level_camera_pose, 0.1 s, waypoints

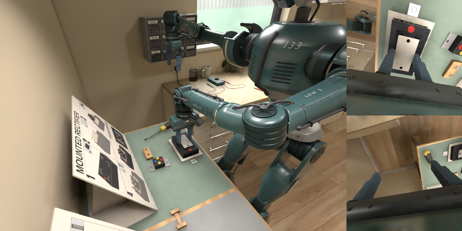R -10 249 866, 0 100 0, 39 0 -92, 110. L 25 474 556, 0 100 0, -92 0 -40, 39. Base. Camera 528, -3 54 84, 100 5 0
R498562467500600500539500408110 L506619389500600500408500460039 B500500500

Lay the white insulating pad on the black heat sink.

L506619389500600500409500459037 B500501500
